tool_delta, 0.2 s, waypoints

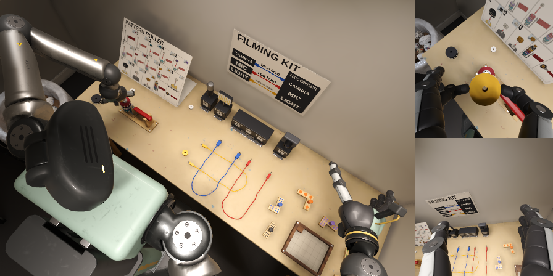R 407 618 147, 39 39 83, 85 20 -49, 126, tips 0 -75 145, 23 74 147, 0 74 147, -23 74 147. L -364 1029 648, -14 89 44, 98 7 18, 49, tips 0 36 134, 23 -78 145, 0 -31 131, -23 -77 145. Base. Camera 1217, 4 92 39, 100 -4 0

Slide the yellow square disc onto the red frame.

R500500499500500500500 L517500507497501499486t500495500i500500500m500507498r500500500 B500499500
